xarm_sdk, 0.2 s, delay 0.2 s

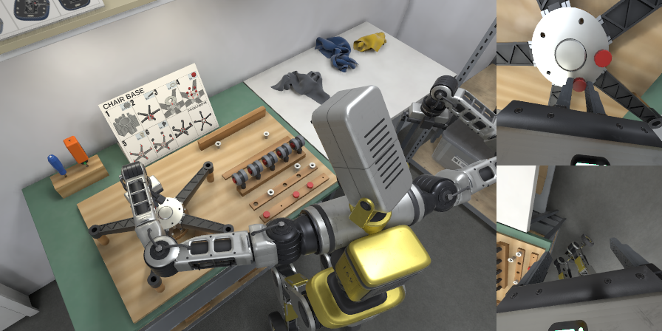R 300 -380 257, 0 0 -100, -57 -82 0, 110. L 396 558 115, 0 0 -100, -41 91 0, 24. Base. Camera -231 401 1124, 55 -18 -81, -31 -95 -1
right.set_servo_cartesian([300.2, -380.2, 257.2, -180.0, 0.1, -35.0])
right.set_gripper_position(850)
left.set_servo_cartesian([395.6, 558.1, 114.8, 180.0, 0.2, -155.8])
left.set_gripper_position(183)
base.move(0.0, 0.0, 0.0)

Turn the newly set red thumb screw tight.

right.set_servo_cartesian([300.2, -380.1, 257.4, -180.0, 0.1, -35.0])
left.set_servo_cartesian([395.4, 558.2, 114.5, 180.0, 0.2, -156.3])
left.set_gripper_position(299)
